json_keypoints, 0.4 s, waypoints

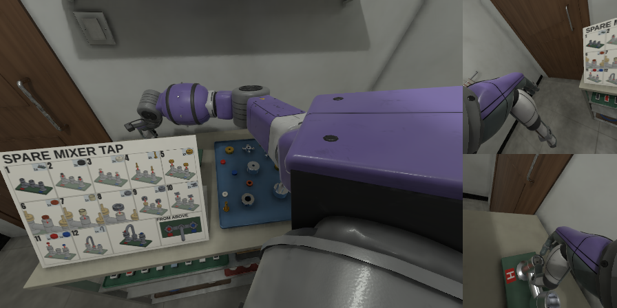R 649 -329 85, 0 0 -100, 98 -18 0, 13, tips 18 27 106, 18 66 108, 6 44 72, -10 41 63. L 401 291 319, 0 0 -100, -100 0 0, 96, tips 15 12 123, 21 -106 124, 4 -106 125, -13 -107 122. Base. Head -60 43. Camera 124 -72 483, 37 -64 -68, -86 -51 0
{"right": {"points": [649.3, -329.9, 204.6, 632.8, -326.4, 84.6, 664.9, -332.4, 84.5], "thumb": [17.9, 27.2, 106.3], "index": [17.9, 65.9, 108.2], "middle": [6.2, 43.8, 71.8], "ring": [-9.7, 40.6, 63.4]}, "left": {"points": [401.2, 291.1, 439.3, 343.4, 290.7, 319.2, 459.4, 290.8, 319.4], "thumb": [15.1, 12.0, 123.1], "index": [21.1, -105.7, 124.2], "middle": [4.0, -106.2, 125.3], "ring": [-12.5, -106.9, 121.5]}, "base": [0.0, 0.0, 0.000], "head": [-1.038, 0.742]}

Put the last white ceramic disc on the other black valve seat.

{"right": {"points": [648.5, -330.4, 217.6, 627.0, -326.4, 97.7, 669.2, -333.5, 97.6], "thumb": [16.8, 18.5, 108.1], "index": [16.9, 73.9, 108.2], "middle": [5.8, 43.9, 73.2], "ring": [-9.6, 40.4, 66.0]}, "left": {"points": [401.3, 291.3, 439.4, 343.5, 290.9, 319.3, 459.5, 290.9, 319.5]}, "base": [0.1, 0.1, 0.000], "head": [-1.037, 0.742]}
